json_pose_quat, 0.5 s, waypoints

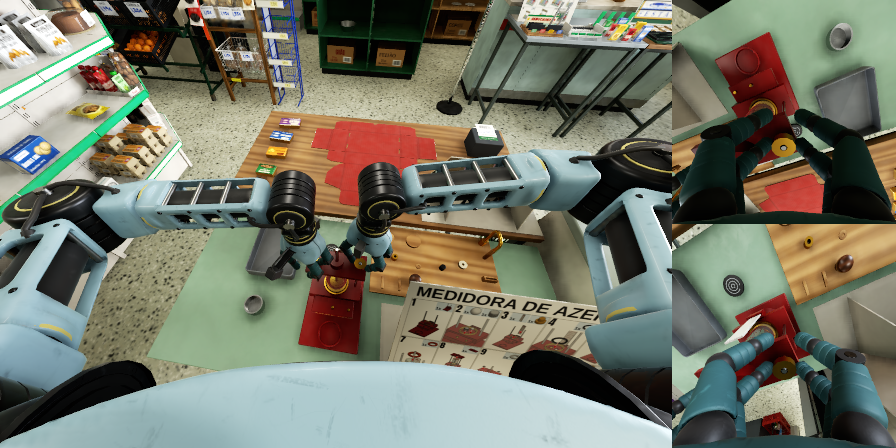R 343 -72 254, -1 1 -100, -55 -83 0, 21, tips 18 -18 131, 19 19 131, -19 20 131, -19 -19 132. L 331 58 253, 0 0 -100, 55 83 0, 21, tips 19 18 131, 19 -19 131, -19 -20 132, -19 20 131. Base. Camera 124 -2 728, 55 -1 -84, -2 -100 0
{"right": {"position": [0.343, -0.072, 0.254], "rotation": [0.002, -0.958, 0.288, 0.003], "gripper": 0.021, "thumb": [0.018, -0.018, 0.131], "index": [0.019, 0.019, 0.131], "middle": [-0.019, 0.020, 0.131], "ring": [-0.019, -0.019, 0.132]}, "left": {"position": [0.331, 0.058, 0.253], "rotation": [0.002, -0.288, -0.958, -0.001], "gripper": 0.021, "thumb": [0.019, 0.018, 0.131], "index": [0.019, -0.019, 0.131], "middle": [-0.019, -0.020, 0.132], "ring": [-0.019, 0.020, 0.131]}, "base": [0.000, 0.000, 0.000]}

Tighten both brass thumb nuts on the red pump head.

{"right": {"position": [0.327, -0.079, 0.253], "rotation": [-0.001, -0.687, 0.727, 0.001], "gripper": 0.000, "thumb": [0.018, 0.002, 0.121], "index": [0.019, -0.011, 0.115], "middle": [-0.019, -0.012, 0.114], "ring": [-0.019, 0.013, 0.114]}, "left": {"position": [0.348, 0.066, 0.253], "rotation": [0.002, -0.726, -0.687, 0.000], "gripper": 0.000, "thumb": [0.019, 0.000, 0.122], "index": [0.019, 0.010, 0.116], "middle": [-0.019, 0.012, 0.114], "ring": [-0.019, -0.012, 0.115]}}
